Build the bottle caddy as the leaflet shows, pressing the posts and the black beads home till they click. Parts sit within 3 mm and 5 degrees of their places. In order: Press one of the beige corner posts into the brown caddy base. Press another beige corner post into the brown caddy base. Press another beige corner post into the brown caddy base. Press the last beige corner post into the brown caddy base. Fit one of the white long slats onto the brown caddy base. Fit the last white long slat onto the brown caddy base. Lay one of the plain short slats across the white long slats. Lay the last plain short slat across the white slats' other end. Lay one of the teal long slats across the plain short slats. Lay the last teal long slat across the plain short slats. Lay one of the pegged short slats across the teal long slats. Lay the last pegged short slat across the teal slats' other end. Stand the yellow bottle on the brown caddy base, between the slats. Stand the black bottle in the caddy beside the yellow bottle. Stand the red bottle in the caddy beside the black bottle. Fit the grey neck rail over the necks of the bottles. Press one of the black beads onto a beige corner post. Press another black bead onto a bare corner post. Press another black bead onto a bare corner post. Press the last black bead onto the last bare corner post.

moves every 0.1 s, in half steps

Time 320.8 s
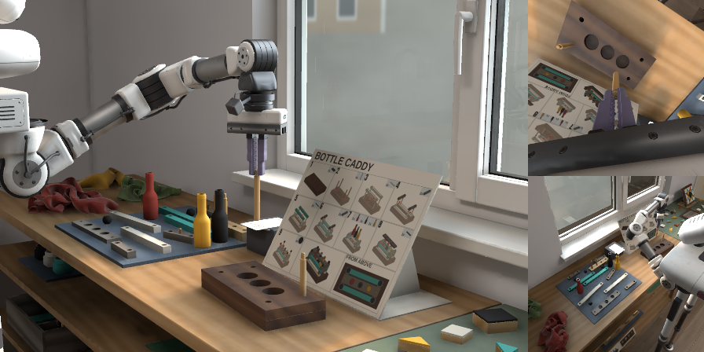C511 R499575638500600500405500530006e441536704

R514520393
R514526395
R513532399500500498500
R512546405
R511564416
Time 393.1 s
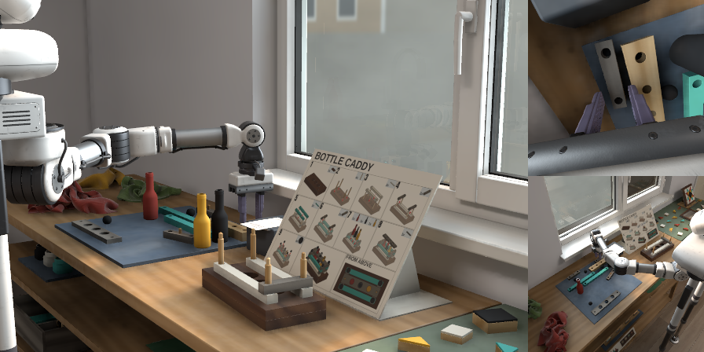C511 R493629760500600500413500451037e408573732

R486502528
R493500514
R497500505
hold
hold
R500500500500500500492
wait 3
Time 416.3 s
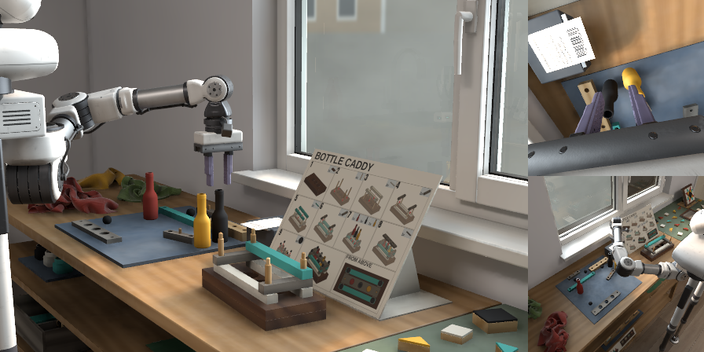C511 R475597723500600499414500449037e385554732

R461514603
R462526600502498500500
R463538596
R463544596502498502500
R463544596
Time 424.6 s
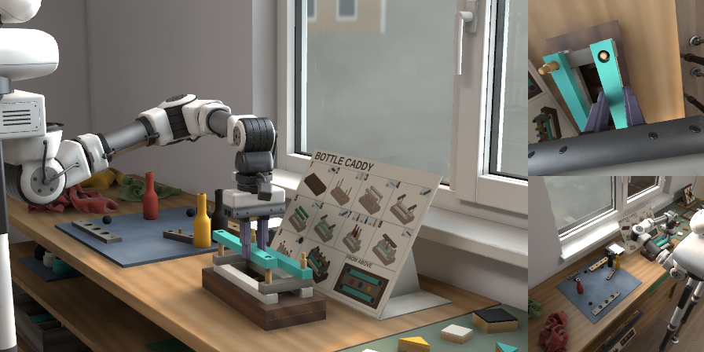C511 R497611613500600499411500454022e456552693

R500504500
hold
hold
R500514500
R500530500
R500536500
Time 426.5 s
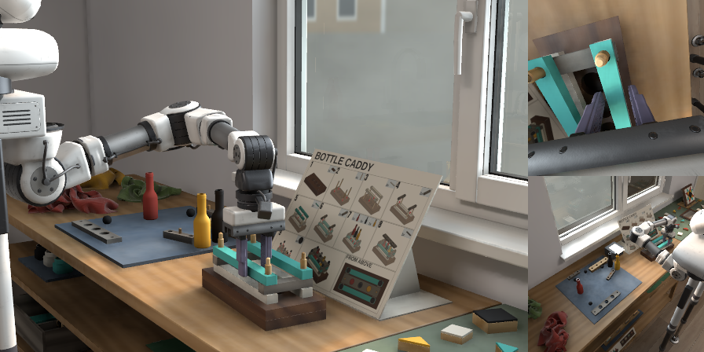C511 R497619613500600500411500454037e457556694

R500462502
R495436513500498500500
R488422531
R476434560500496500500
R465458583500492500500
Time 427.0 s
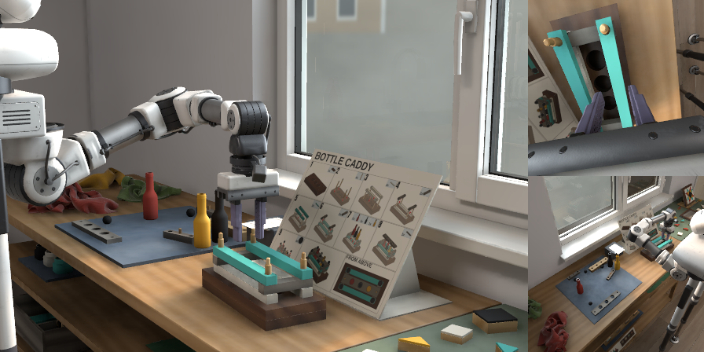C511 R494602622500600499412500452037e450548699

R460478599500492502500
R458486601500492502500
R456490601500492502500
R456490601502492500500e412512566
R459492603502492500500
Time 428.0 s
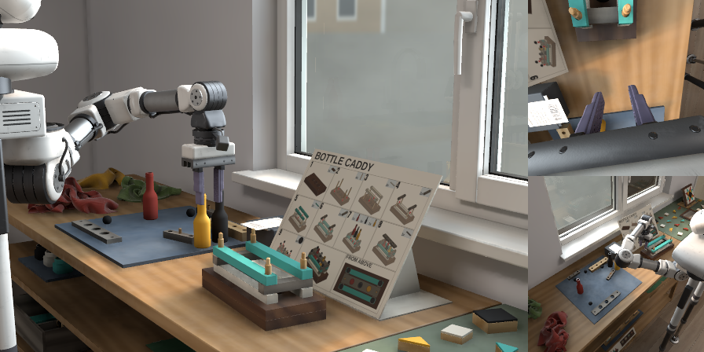C511 R471597676500600499421500439037e402553730

R456492601500492500500
R458494601502492502500e401488505
R459496603502492502500e405482498
R458498601500492500500
R458506601500492500500
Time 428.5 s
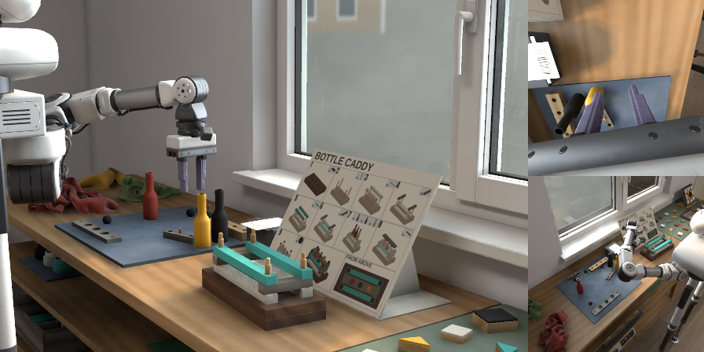C511 R459596704500600499426500433037e377554731

R458516601500490502500e426492487
R460526599500490502500e429488485
R459534597502492500500
R463546594502492500500
R464554590500492500500
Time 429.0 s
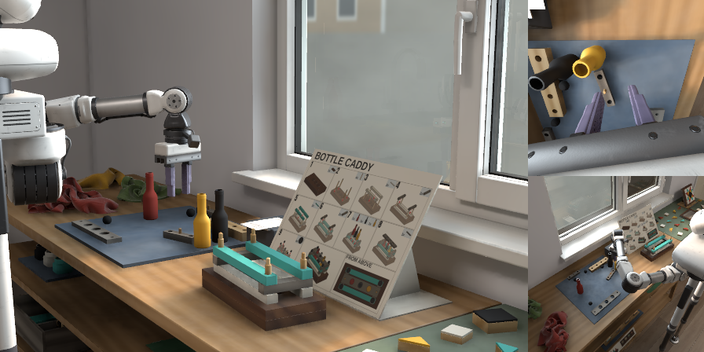C511 R448605730500600500431500427037e360557729

R465556585500492500500
R466560581502492500500
R473562565502494500500
R481562543502496500500
R492554522
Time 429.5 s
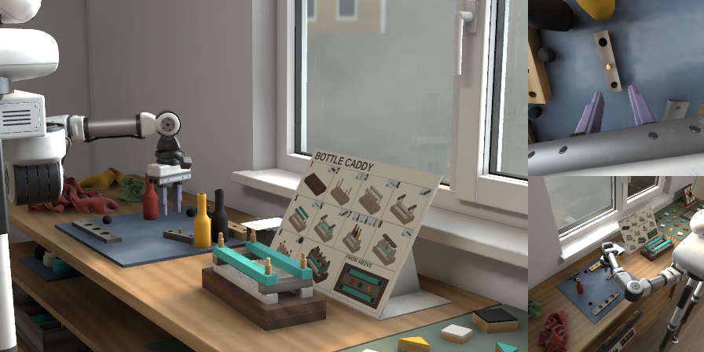C511 R441621747500600500435500424037e353567728

R498542509500498500500
R500522502
hold
hold
R500510500
R500524502
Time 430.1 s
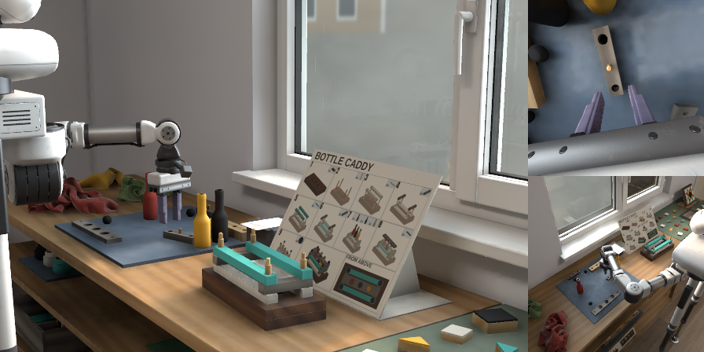C511 R441626747500600500436500423037e353570729

R502536502
R502538500
R500536498
R500528500
R500516500
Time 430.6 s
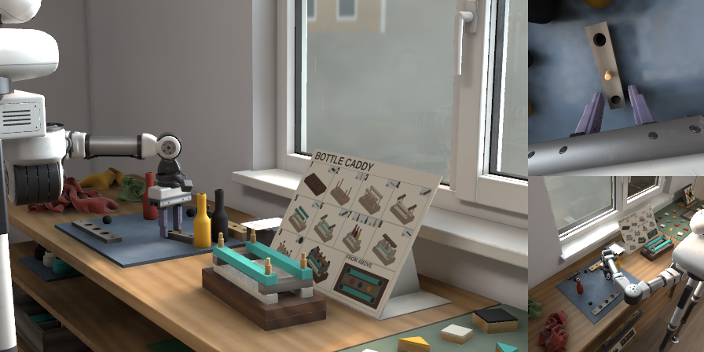C511 R441635747500600500436500423037e353574729

hold
hold
hold
R500500500500500500463
hold
hold
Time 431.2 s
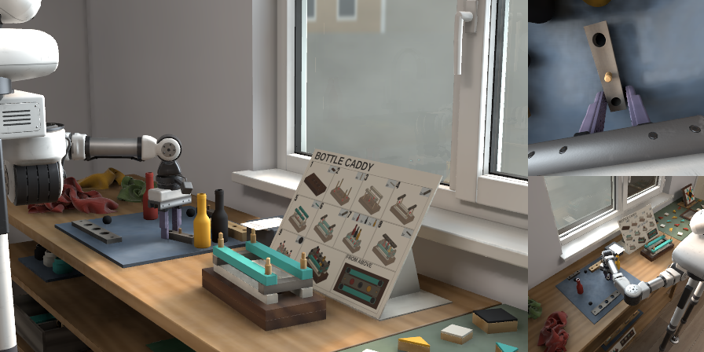C511 R441636747500600500436500423023e353575729

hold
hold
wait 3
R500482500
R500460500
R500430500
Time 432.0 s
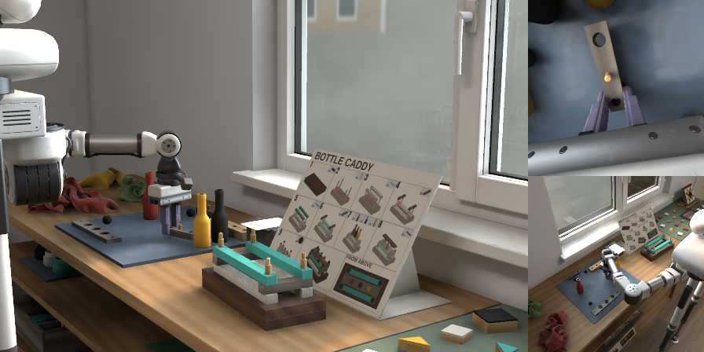C511 R441632747500600500436500423022e353573729

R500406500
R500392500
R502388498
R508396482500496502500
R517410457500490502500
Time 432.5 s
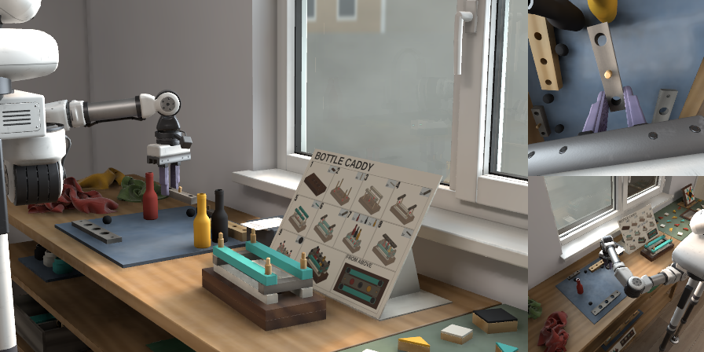C511 R442605746500600500437500423023e354558727

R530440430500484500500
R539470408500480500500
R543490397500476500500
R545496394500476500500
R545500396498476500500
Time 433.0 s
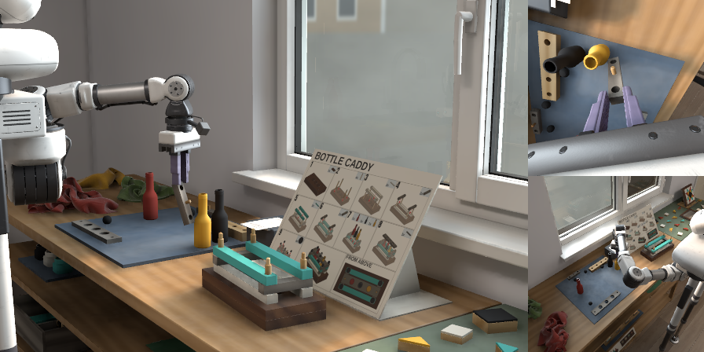C511 R452596722500600501452501412022e363549727

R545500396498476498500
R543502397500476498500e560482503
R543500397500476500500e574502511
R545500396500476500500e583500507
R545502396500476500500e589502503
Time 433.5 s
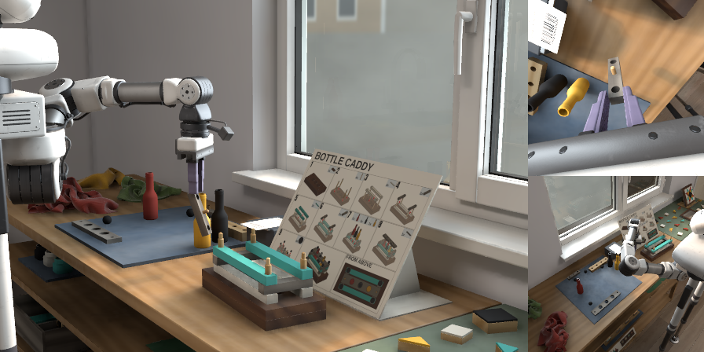C511 R464596694500600500473500404022e381545729

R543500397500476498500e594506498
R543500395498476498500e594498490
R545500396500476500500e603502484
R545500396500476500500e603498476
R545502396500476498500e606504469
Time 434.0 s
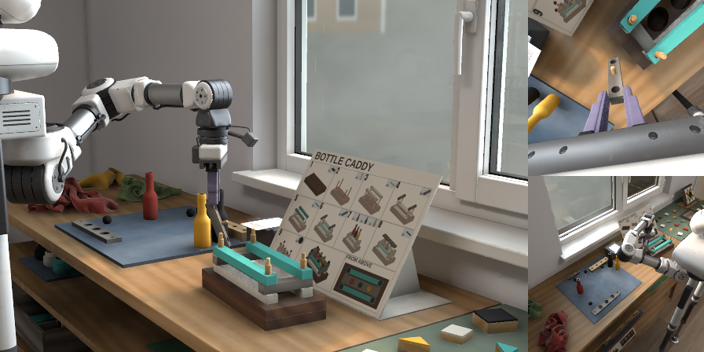C511 R476596666500600500495500400022e408545725

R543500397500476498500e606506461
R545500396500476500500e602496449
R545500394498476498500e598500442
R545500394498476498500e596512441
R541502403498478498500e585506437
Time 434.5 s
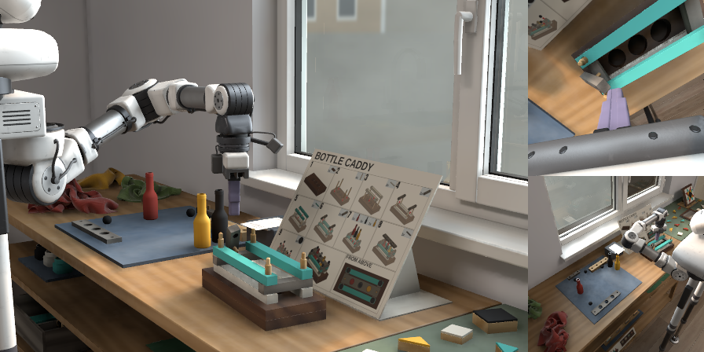C511 R488596638500600500517500401000e436545711

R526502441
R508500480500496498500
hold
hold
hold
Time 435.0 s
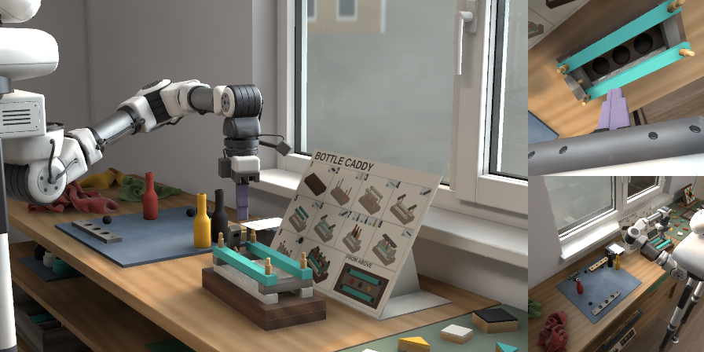C511 R492596631501600500523500403000e442545706

R500500502502504502536
R499500504506510501500
R499502504509520502500
R497504507513528505500
R500504510516530507500
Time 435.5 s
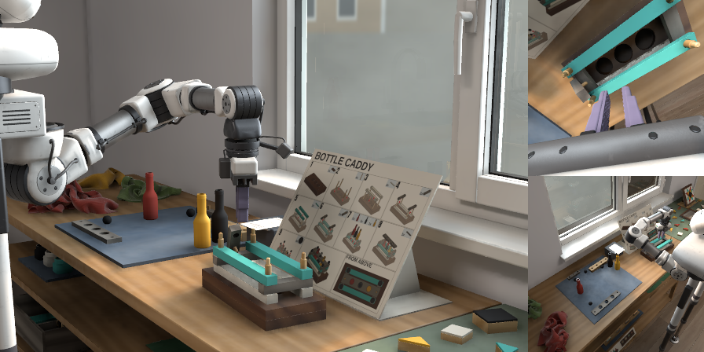C511 R491597632499600506510506401026e444544704

R500502510516532507500
R498502511516532509500
R498502511516532509500
R498502509515532511500
R498502509515532511500
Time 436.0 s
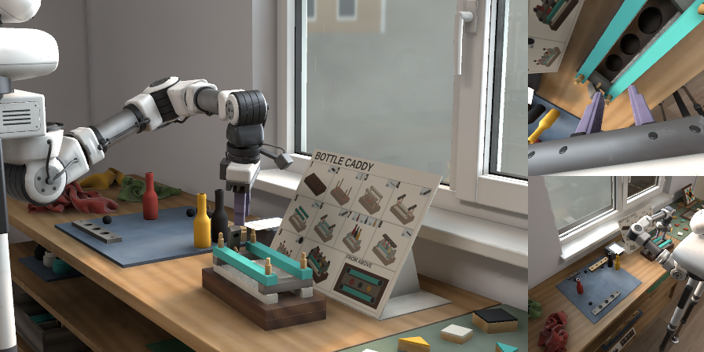C511 R491597634495597522479520404036e448543699

R500502508515532513500
R500502510515530513500
R500502510513530514500
R498502511514530515500
R498502509514530517500
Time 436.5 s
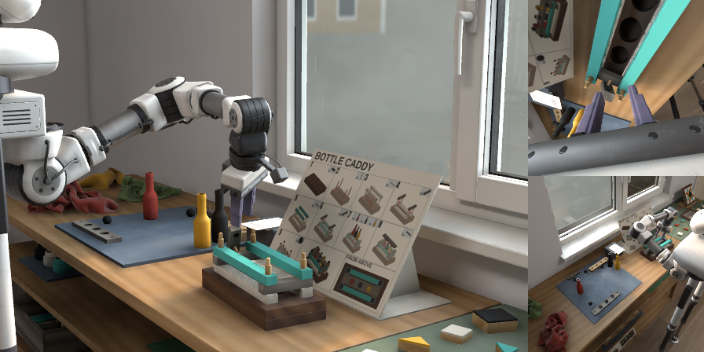C511 R491598637491593536450527418036e451542694

R500502508514530517500
R500502508514530517500
R498504511514528517500e508490480
R498504509512528520500e503478477
R498504509512528520500e505482476
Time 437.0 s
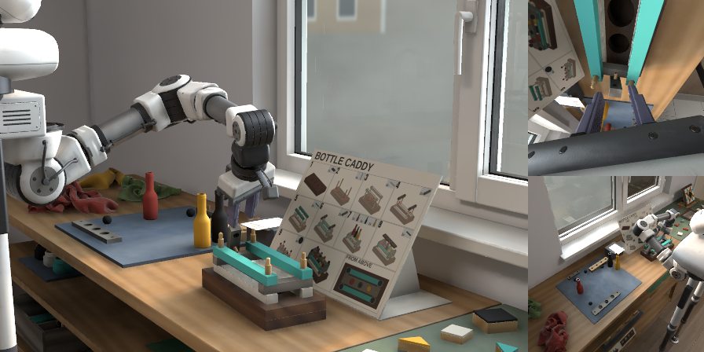C511 R490599639488585550426526438036e454540688

R500506508513526522500e510494479
R500508508511526522500e509492477
R500510508511524522500e507486476
R498512509511522520500e507488476
R499516506508516517500e507498484
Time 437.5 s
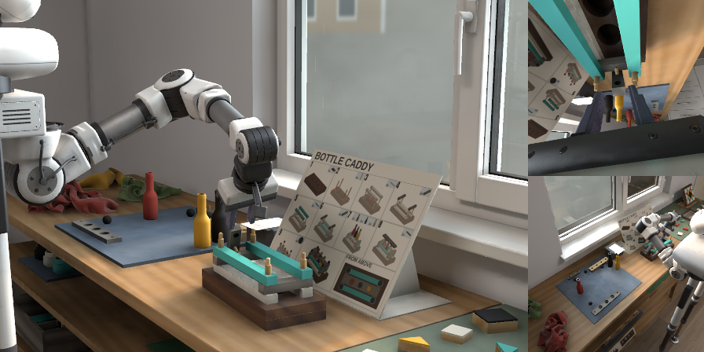C511 R490601642485577562410515460036e456538682

R499518504504510511500e506504490
R500514502e505506497
R500506500500502500500
hold
hold
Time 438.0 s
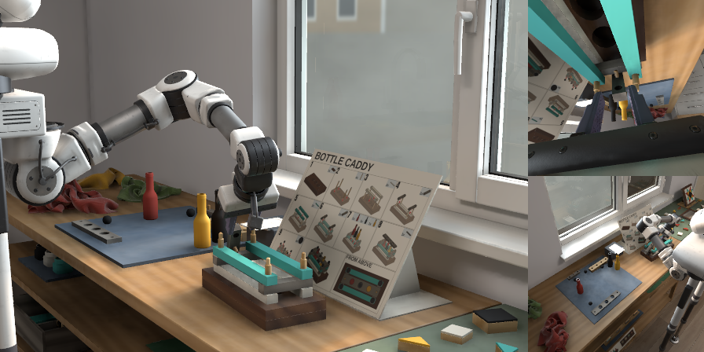C511 R490604642484575565407511465036e457539681

R500498500500500500492
hold
hold
hold
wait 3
R495504507
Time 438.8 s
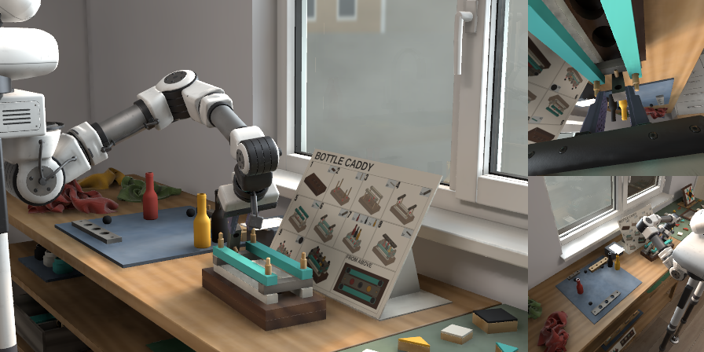C511 R490604642484575565407511465028e457538681

R491506514
R490510519
R494512518
R495514515
R497514513
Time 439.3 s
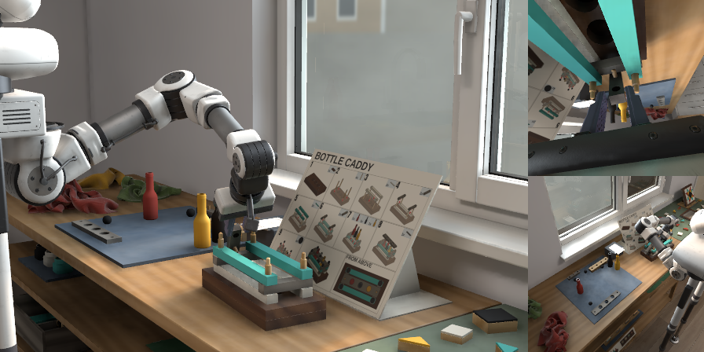C511 R488606646484575565407511465028e456539685

R497512513
R496510511
R497508507
hold
R500500502
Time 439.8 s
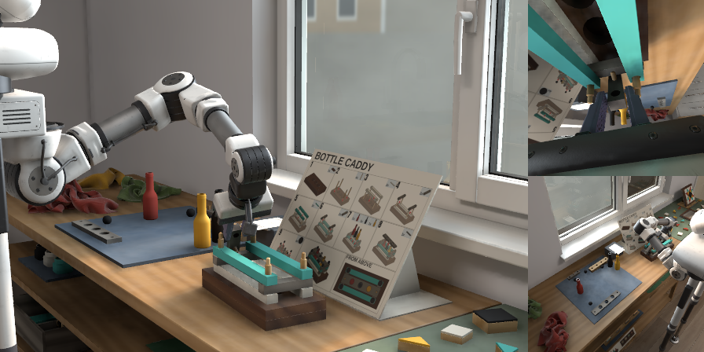C511 R487609649484575565407511465028e455540687

hold
hold
hold
R500500500500500500472
hold
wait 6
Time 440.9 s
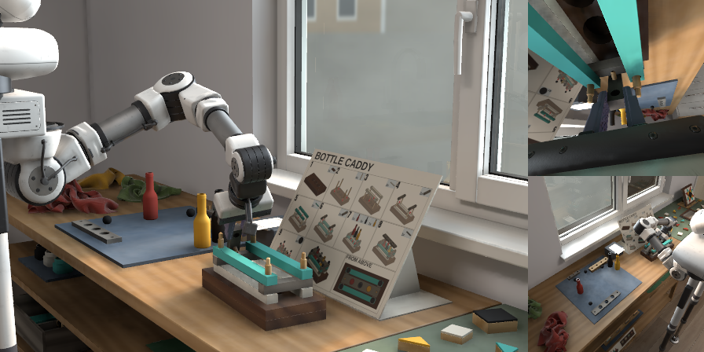C511 R487609649484575565407511465022e455540687

R500484500
R498466500
R491454508495498495500
R483454518486498491500
R470470531478498484500
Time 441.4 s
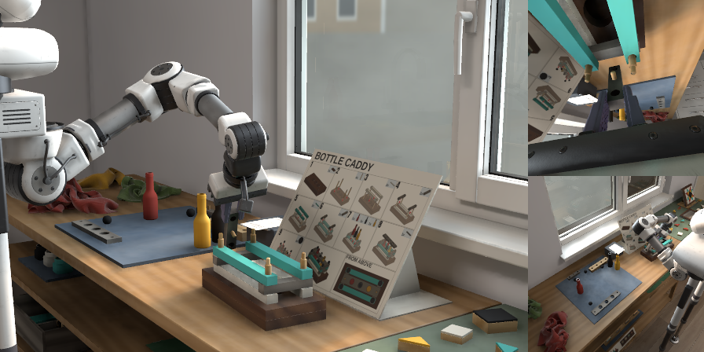C511 R485599651488580559408513463022e449534691

R459490539471496482500
R456500542467494480500
R456504542467494479500
R456504542467494479500
R458504542467494480500
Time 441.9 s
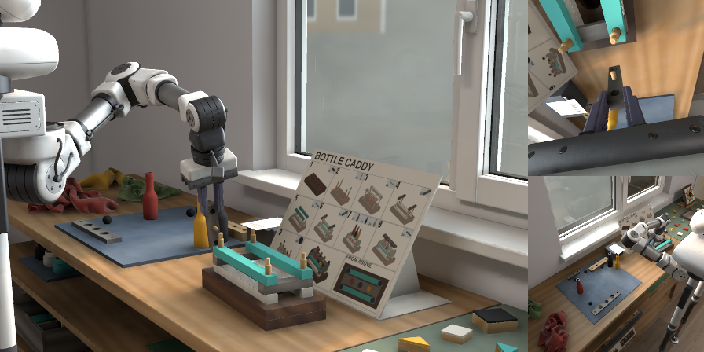C511 R473599662503594533413519454022e423535715

R461508539465496481500
R464510534465496481500
R466512532466496483500e382586560
R468514531466496483500
R469518529466496483500
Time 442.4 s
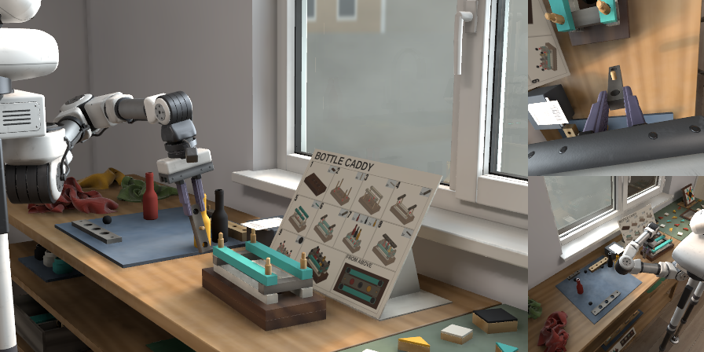C511 R464602672520598502418518445022e391555732

R471518527466498483500
R473520524464498483500
R474520522464498483500
R474522522466498483500
R474520522466498483500
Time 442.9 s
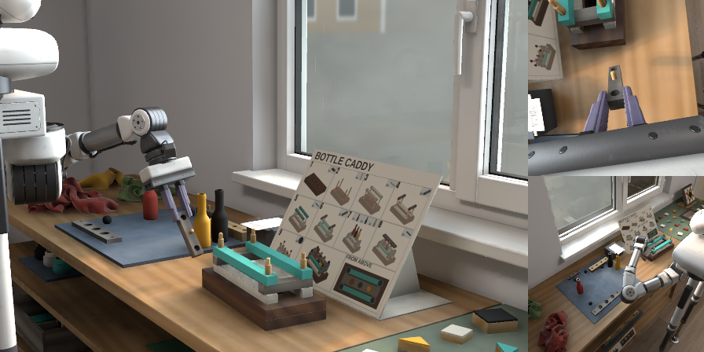C511 R456608678536589472422512439022e361584731

R476520522464498483500
R476522523464500485500
R474522524464500485500
R474526522466498485500
R478536519470498486500
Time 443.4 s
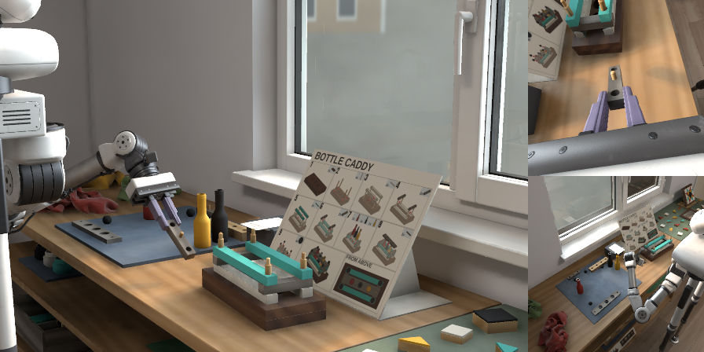C511 R450614684549569446424503435022e342613716

R483546516476500491500
R490546510485502495500
R497540505
R500524502
R500508500
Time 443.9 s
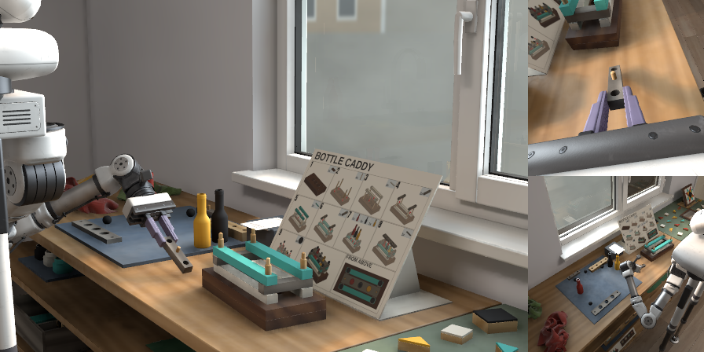C511 R448624686550562440423500436022e338625705

hold
hold
R500506500
R498512500
R495518505
R492522510
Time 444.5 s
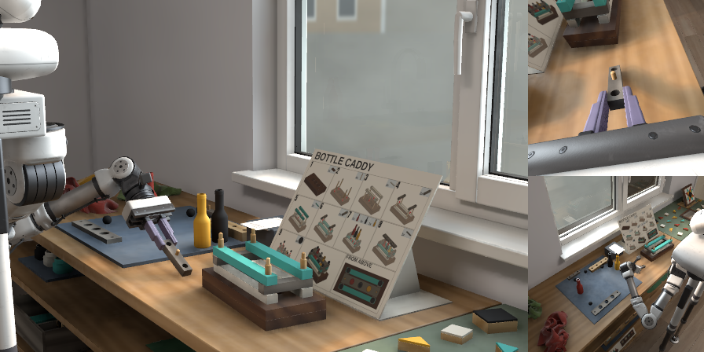C511 R447626686550562440423500436022e337626704

R492524510
R494528510
R494528510
R495528507
R497524505502498502500
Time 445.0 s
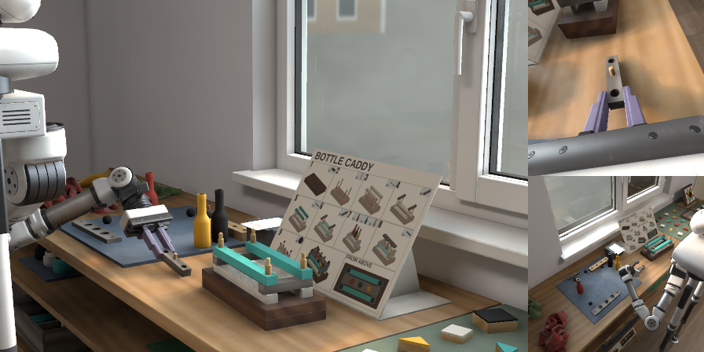C511 R445632689551561439423500436022e335629700

R497522505
R499520504
R498518502
R500512502
hold
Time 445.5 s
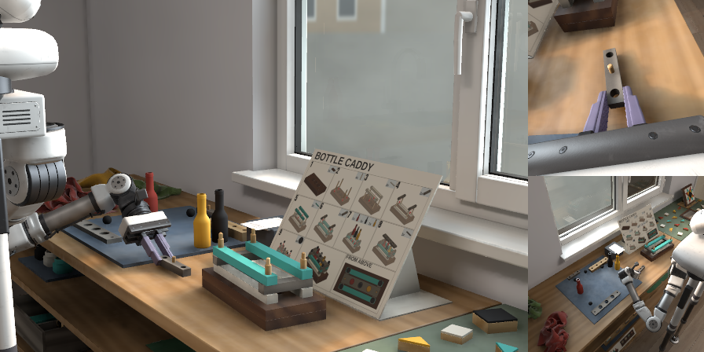C511 R445635689551561439424500436022e334630698

hold
hold
R500504500502500502515
hold
hold
R500502500
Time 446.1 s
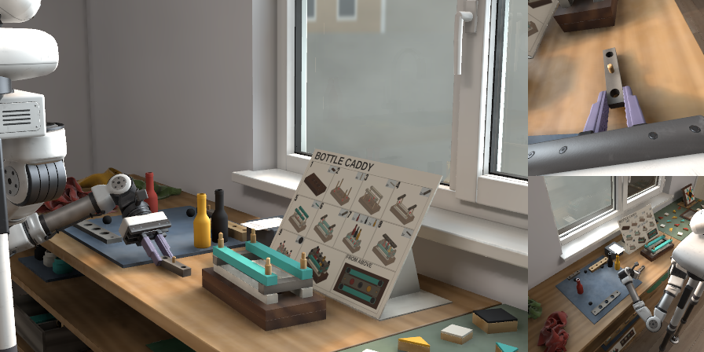C511 R445636689551561439423501436022e334630697

hold
hold
R500496500503500503500
R500490500506500507500
R502488500513500512500e508476529
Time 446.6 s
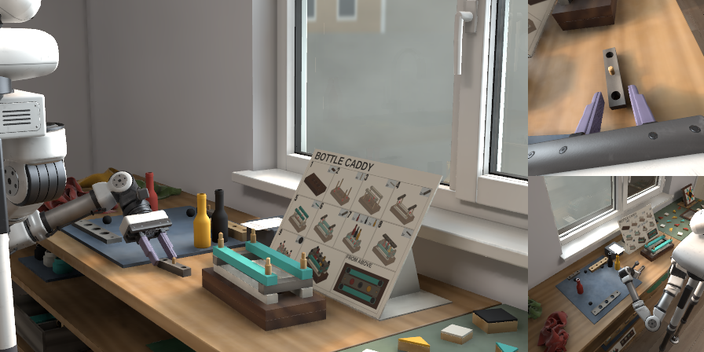C511 R445635689550564441423500436037e334628700

R503488495522500516500
R506488490527500521500
R508490490527500523500
R508494490528500525500
R508494488528500525500
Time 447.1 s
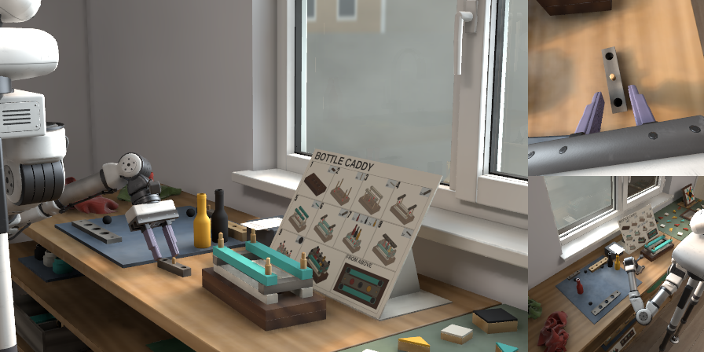C511 R447632687535584458423500436037e341614715

R508492488529500522500
R508492490529500522500
R508492488527500523500
R508492490527500523500
R508490490527502523500
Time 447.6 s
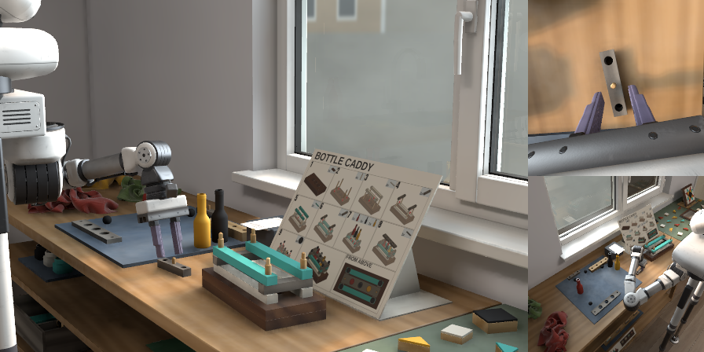C511 R449630684515597482423500436037e359595729

R508490490527502523500
R507490492525500519500
R505492495517500513500e559450510
R502496498510500508500e532464505
hold
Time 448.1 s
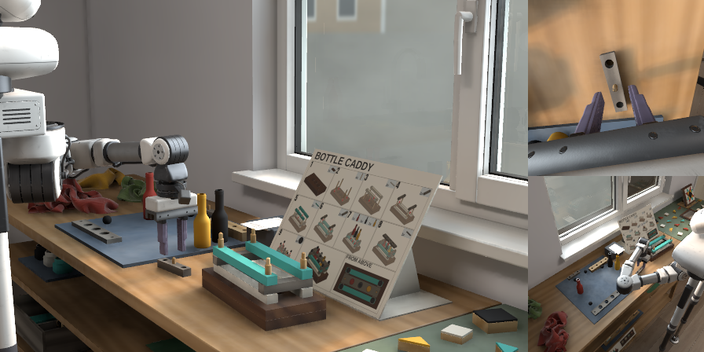C511 R450628682500600500423500436037e377580734

R500500500
hold
hold
R502512500
R502524500
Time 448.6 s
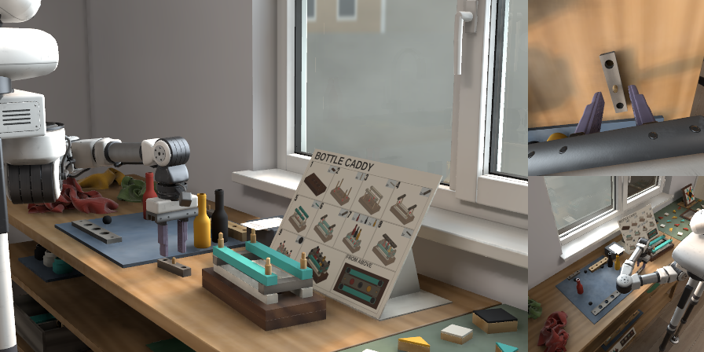C511 R451629682500600500423500436037e378580734

R502534500
R502538498
R500536500
R500528500
R500516500
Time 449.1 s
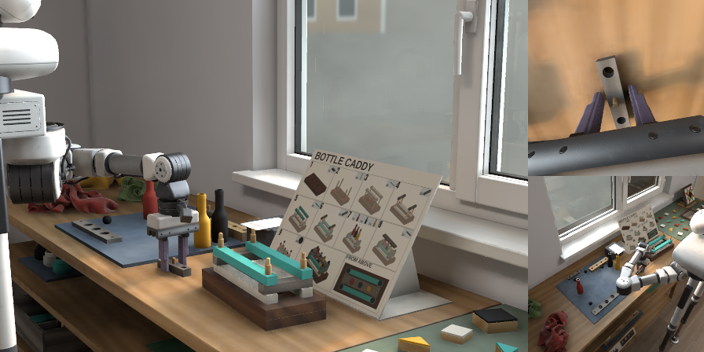C511 R451638682500600500423500436037e377584734

hold
hold
hold
R500500500500500500463
hold
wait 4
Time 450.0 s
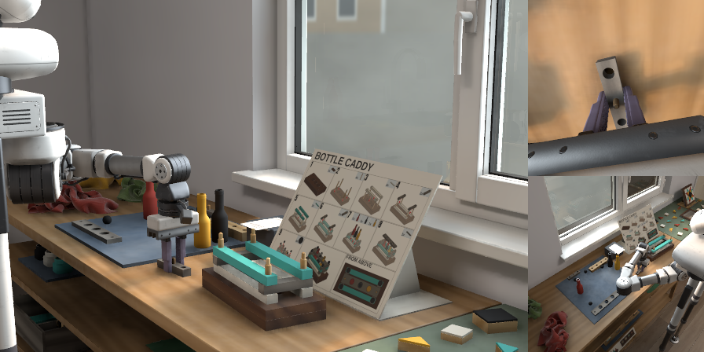C511 R451638682500600500423500436022e377584734

hold
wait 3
R500482500
R502460498
R512434487500494500500
R523416473500484500500
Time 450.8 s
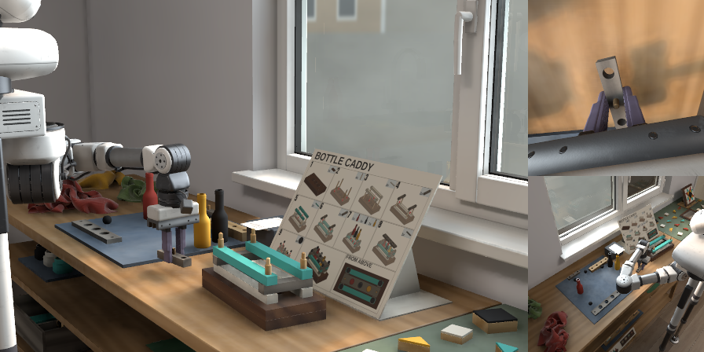C511 R452630681500600500424500435022e380580735

R535414456500474500500
R547424441500466500500
R553434433500462500500
R555440433500460500500
R557446431500460500500
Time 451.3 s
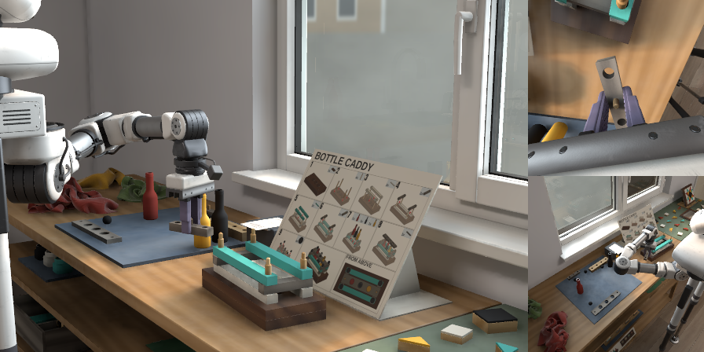C511 R464610666500600501447500415022e404564732

R558454428500460500500
R561466423500462498500
R563474421498462498500e589464450
R565482421500462500500e590470444
R566488418500460500500
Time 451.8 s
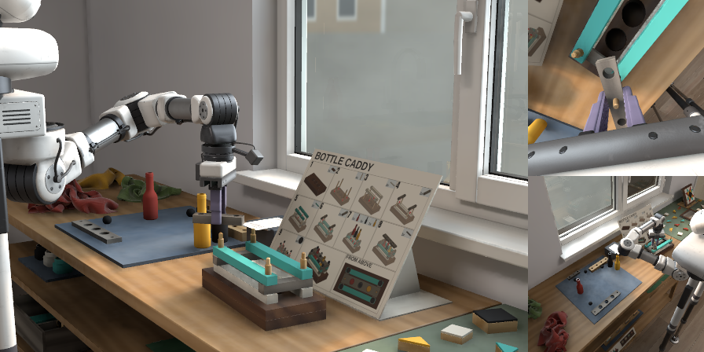C511 R480601646499600500481500402022e429552719

R568492416500460498500
R568492416500462498500
R568492418500462498500
R568494418500462498500
R568494418500462498500
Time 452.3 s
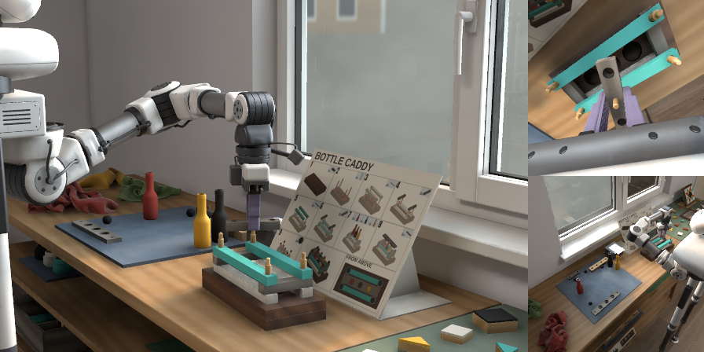C511 R499599623499600500517500401022e449545698

R568494418500462498500
R563502423500464498500
R553514433500468498500
R534526458500480500500
R517534484500492500500
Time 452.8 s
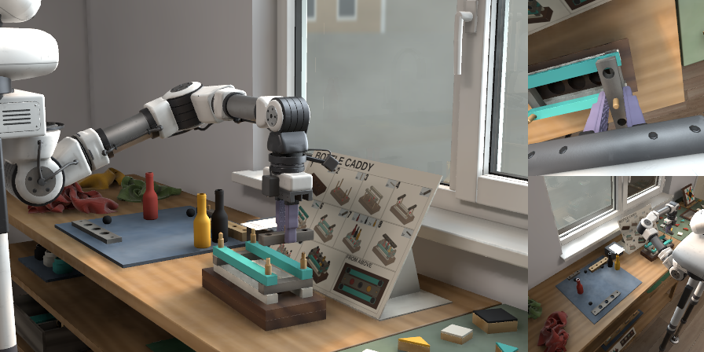C511 R513601605499600499545500411022e461545679

R506524499
hold
hold
R494508499500500498500
R490516500502498498500
